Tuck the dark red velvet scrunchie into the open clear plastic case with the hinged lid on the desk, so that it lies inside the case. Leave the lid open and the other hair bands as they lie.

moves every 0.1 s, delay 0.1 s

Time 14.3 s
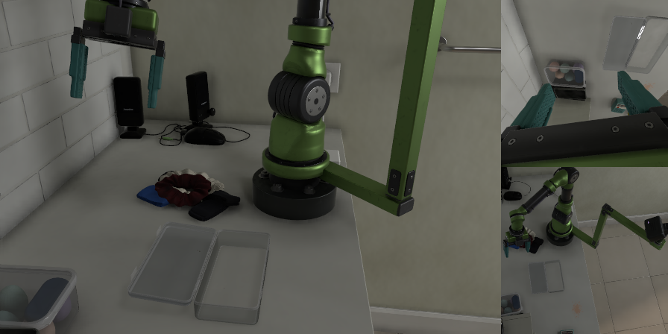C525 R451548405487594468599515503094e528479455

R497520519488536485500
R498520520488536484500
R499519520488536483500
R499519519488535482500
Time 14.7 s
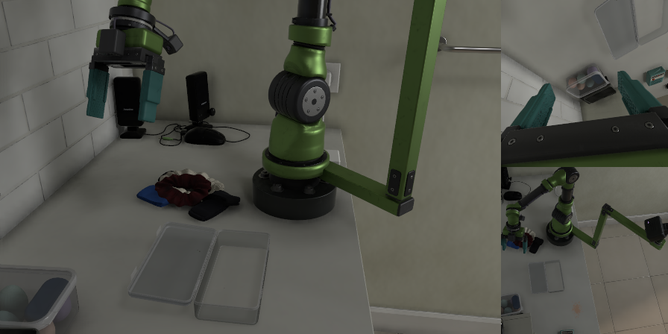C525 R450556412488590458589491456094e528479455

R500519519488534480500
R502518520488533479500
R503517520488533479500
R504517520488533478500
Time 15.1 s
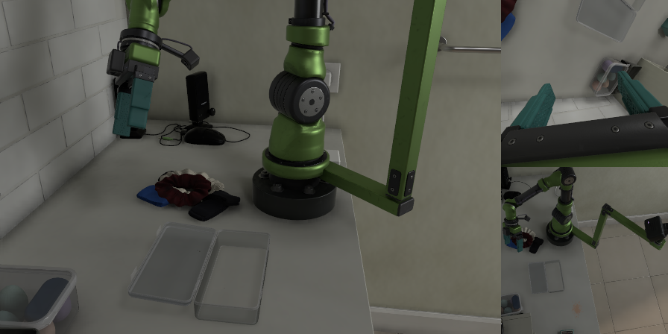C525 R450565422490584447541455421094e525479453

R504517521488532476500
R505517521489531475500
R507516522489530474500
R508516522489529474500
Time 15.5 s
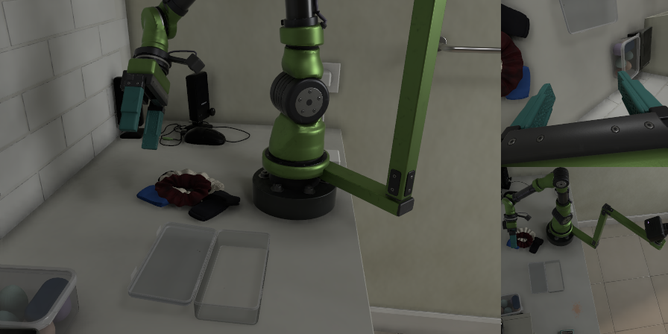C525 R452572431491577437481437425094e517479451

R509516522489528473500
R510515523489528472500
R512515524490527471500
R514515523490526470500
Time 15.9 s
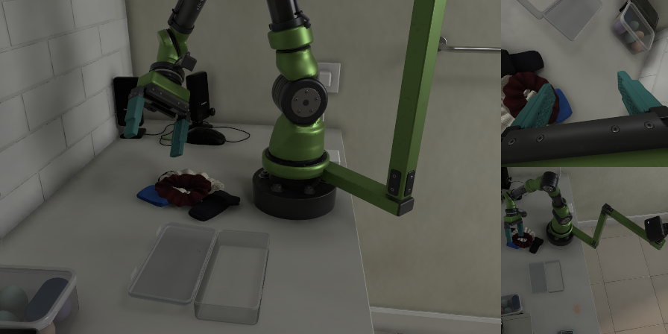C525 R456579441492569428429446456094e503481450

R516514523490525469500
R517514524490524468500
R516512521491520472500
R513509516493515478500
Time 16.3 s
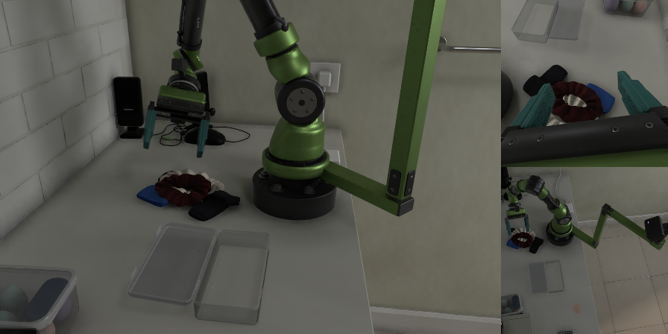C525 R463585451494560420402484494094e487487453

R508505510496509487500
R503502504499504495500
hold
hold
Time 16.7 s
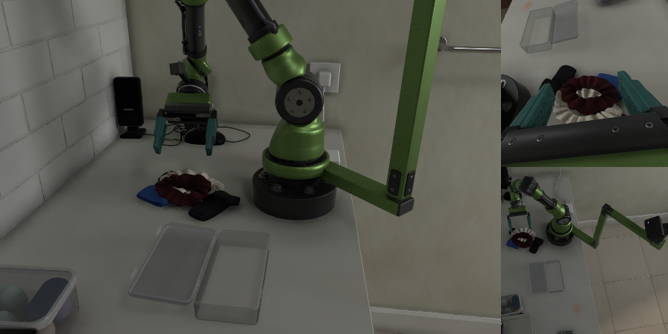C525 R466587455494557418400500507094e480492457

R499505494501498500460
R499511487501497500460
R498516481501496500460
R497518477502495500500
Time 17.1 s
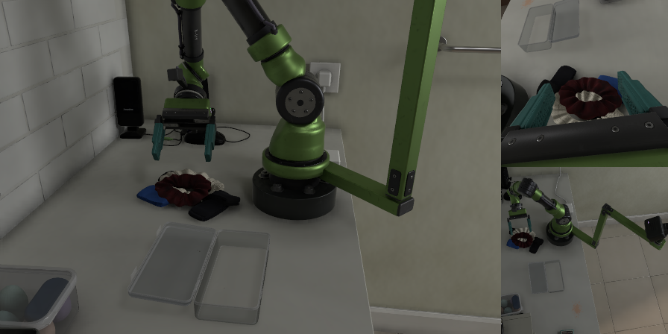C525 R466590451497558419400500504094e479493455

R498520475502495500500
R498521477502495500460
R498519483501497500464
R499516490
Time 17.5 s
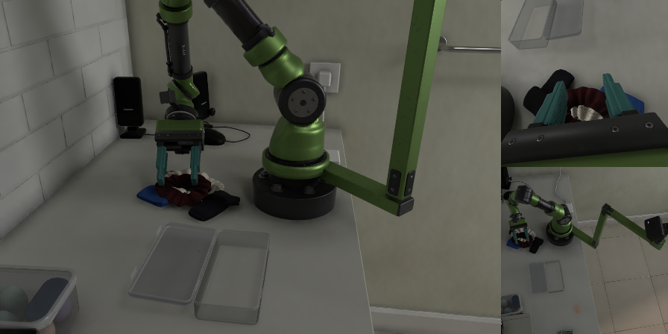C525 R465599441503560420400501496054e473497450

R500514495500499501500
R500512497
R500510498
R500507499
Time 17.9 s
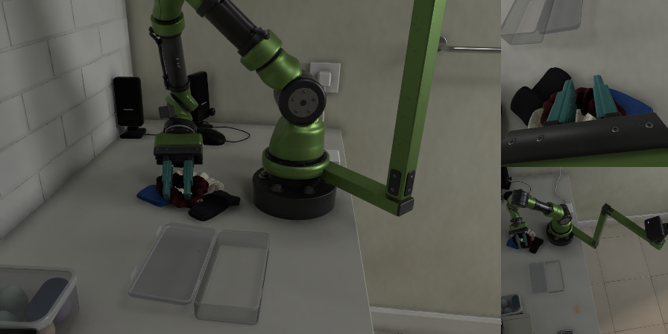C525 R465605439504560420400500495029e468501449

R500504500
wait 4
R500500500500500500490
R500500500500500500490
R500500500500500500490
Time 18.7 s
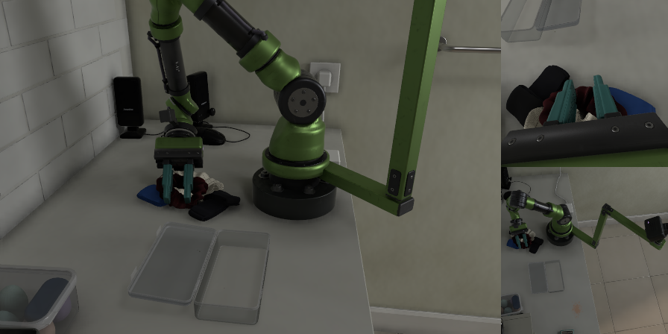C525 R465607438504560420400500495029e466503449

hold
R500500500500500500490
R500500500500500500491
R500500500500500500491
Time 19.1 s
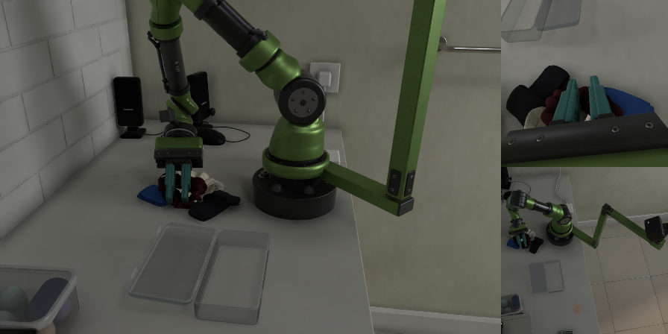C525 R465606438504560420400500495019e466503449

hold
R500500500500500500495
R500500500500500500495
R500500500500500500495
hold
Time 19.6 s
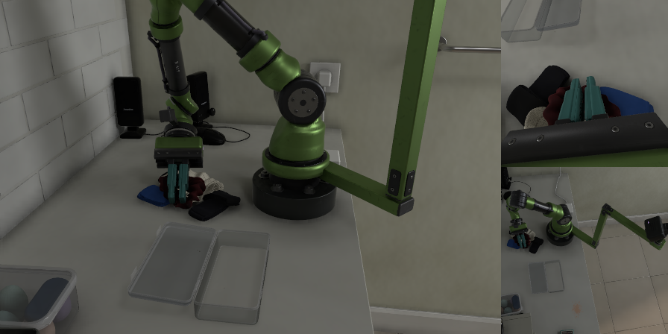C525 R465606439504560420400500495009e466503449

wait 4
R500501500500500499490
hold
hold
hold
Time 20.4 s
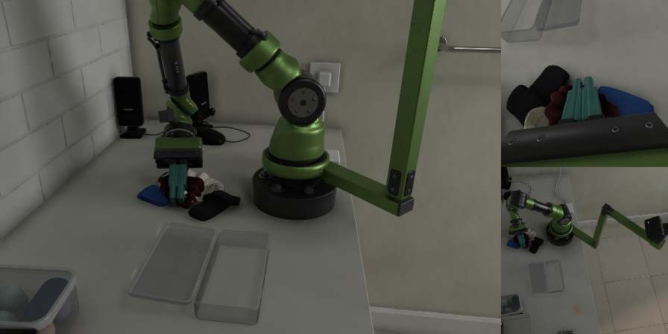C525 R465607439504560420400500495003e466503449

R500493498
R500482496
R500474494
R500471494499500500500
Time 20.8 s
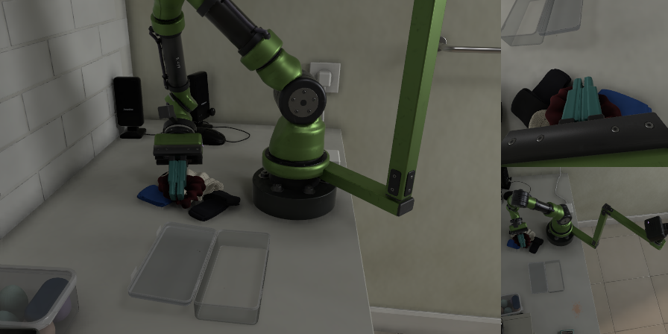C525 R465603438504560420400500495003e470500448

R501471494
R500471494499500500500
R500478495
R500490498499500500500
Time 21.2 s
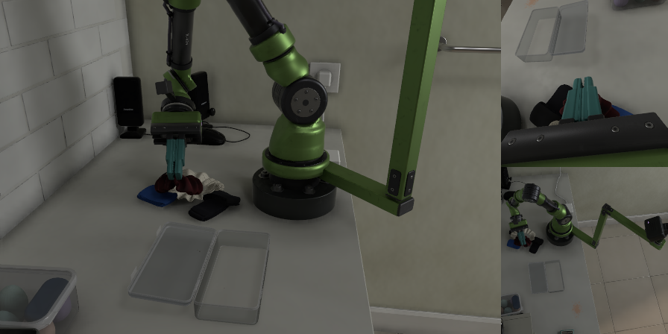C525 R465592435504560420400500495003e483490446

hold
hold
hold
R500500500
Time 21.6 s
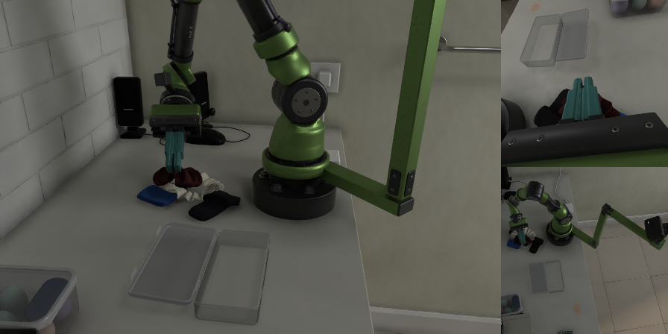C525 R465588435504559419400500495003e485488446

hold
hold
hold
hold
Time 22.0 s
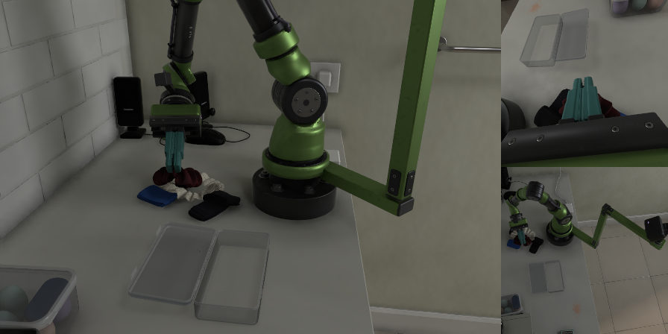C525 R465588435504559419400500495003e486488446

hold
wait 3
R503498493500496500500
R507496485500491500500
R512495478500487500500
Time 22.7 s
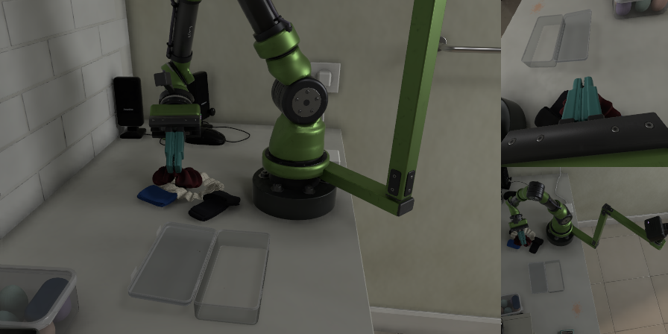C525 R466587433507559420400500491003e486488446

R514494473499484500500
R515494471499482500500
R516494472500482499500
R517495472500483499500
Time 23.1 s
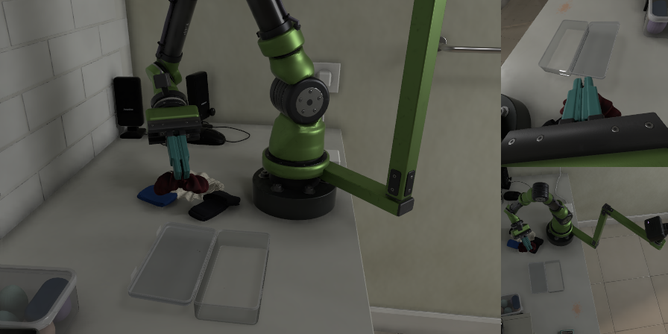C525 R472585421527559424406500467003e491486442

R518497472499483500500e507499486
R519498473499482500500
R520499473500482500500
R521500473500483500500
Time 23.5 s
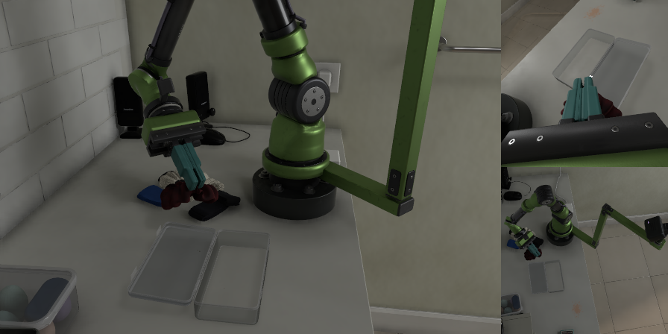C525 R480583409547558433418500443003e494485436

R523501474499483500500
R524503474499482499500
R524504474500482499500
R525505474500483500500
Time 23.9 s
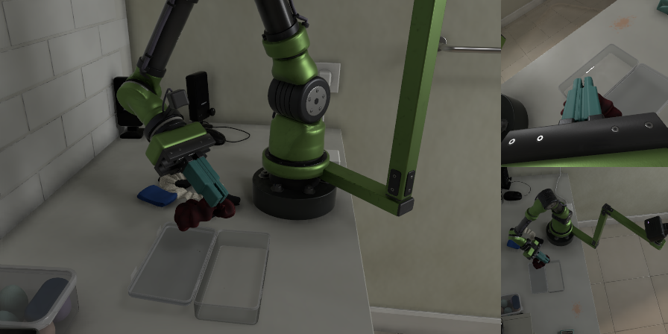C525 R489584399561558446433500425003e496486431

R526506474499483500500
R527507475499483500500
R526507476500483500500
R521506480500486500500
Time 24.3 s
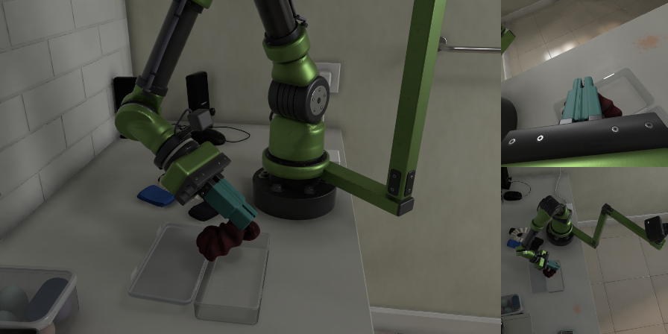C525 R502587386575557466459500409003e497488423

R515505486499490500500
R508502493
R503500498500499500500
R500500500
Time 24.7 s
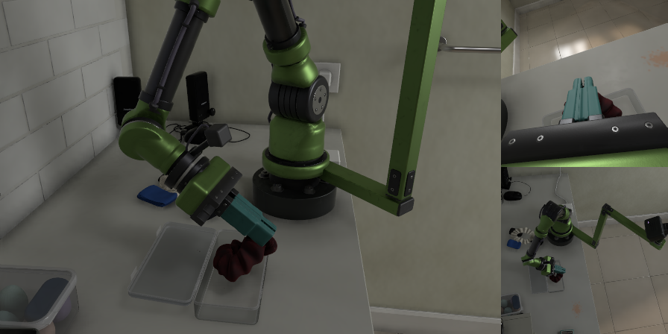C525 R508589381578557475470500405003e498490417

hold
hold
hold
hold
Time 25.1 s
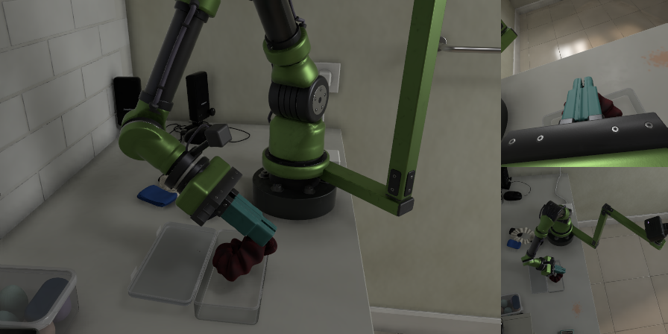C525 R508589381578557475470500405003e498490417

hold
R500506500
R500513500500499501500
R498518500501499502500
R495520501501499502500
R492518501
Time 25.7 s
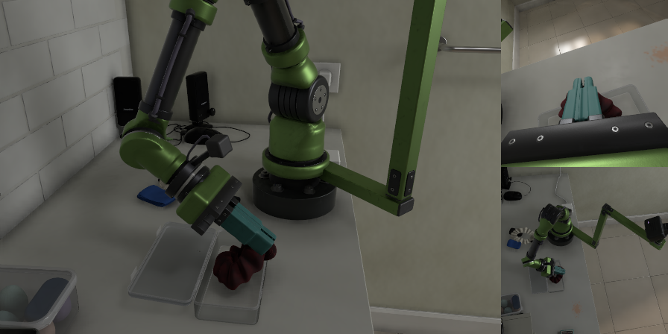C525 R508594381578558476471500404003e496492414

R489514501
R491513501
R495514501
R497512501
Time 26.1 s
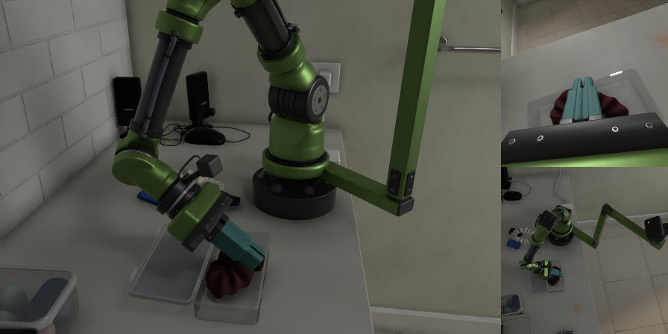C525 R504600381577559477471500404003e491497410

R498509500
hold
R500501500
hold
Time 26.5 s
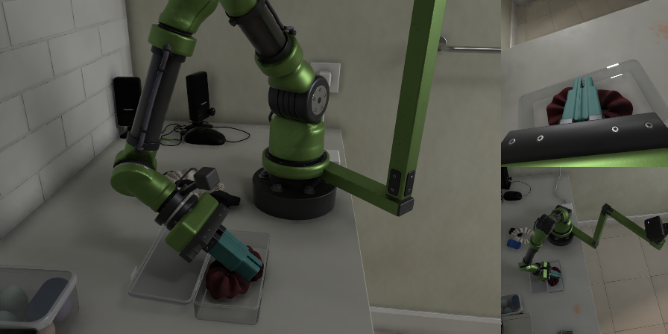C525 R503605382577559477471500404003e488500408

hold
R500500500500500500527
hold
hold
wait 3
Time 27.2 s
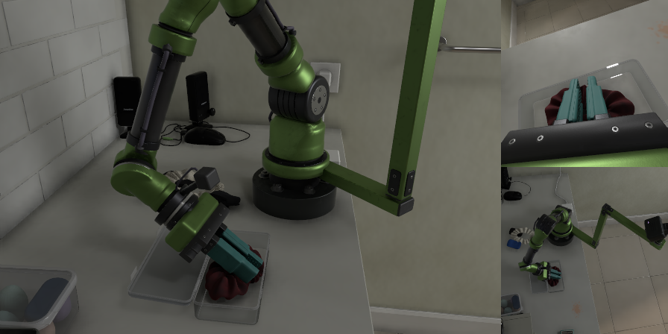C525 R503605382577559477471500404020e488500408

hold
hold
R500497500
R499492500
R498486500
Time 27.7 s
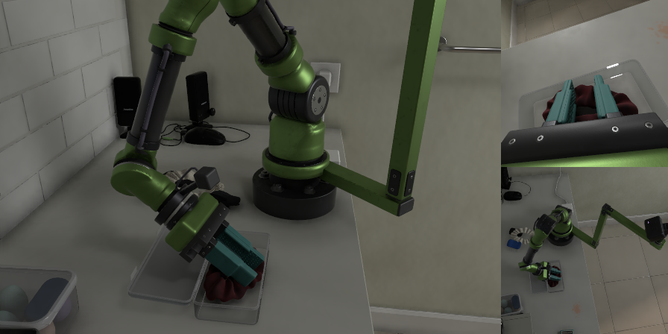C525 R503604382577559477471500404030e489500408

R496480501
R493474501500500500524
R490469501
R487466502500500500540
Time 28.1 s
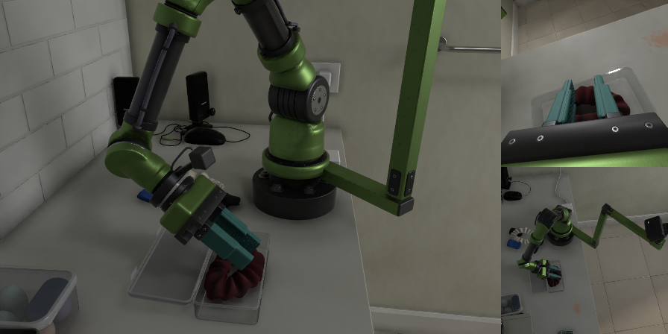C525 R501597382577559477471500404030e492495413

R484465502500500500540
R485469501500500500540
R489476501500500500530
R493485501
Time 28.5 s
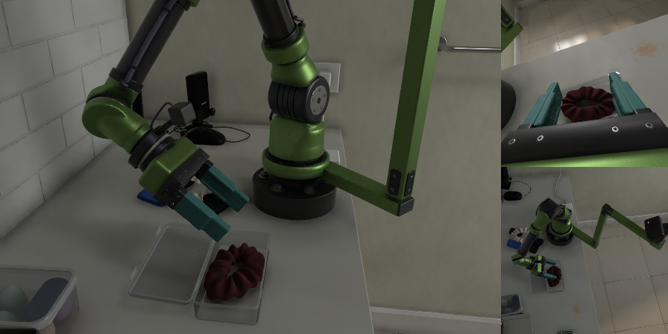C525 R495581383577560477471500404078e496489421

R497494501
hold
hold
hold
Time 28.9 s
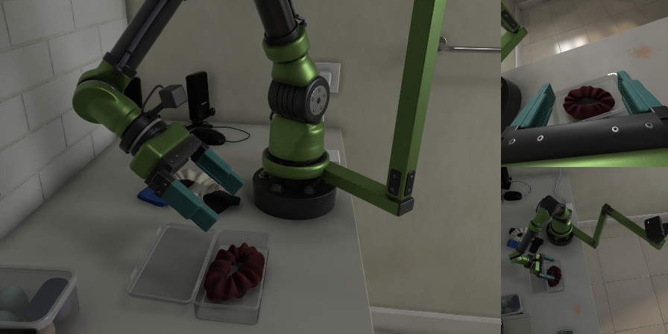C525 R493577383577560477471500404094e497488423

hold
hold
hold
hold
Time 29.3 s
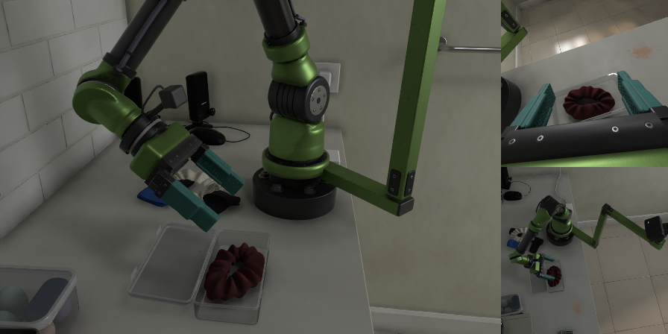C525 R493577383577560477471500404094e497488423

hold
hold
hold
hold
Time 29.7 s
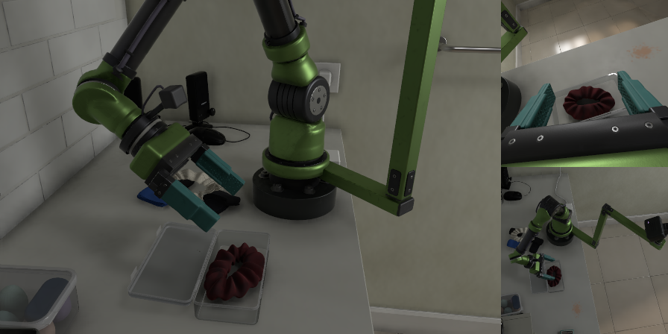C525 R493577383577560477471500404094e497488423

done
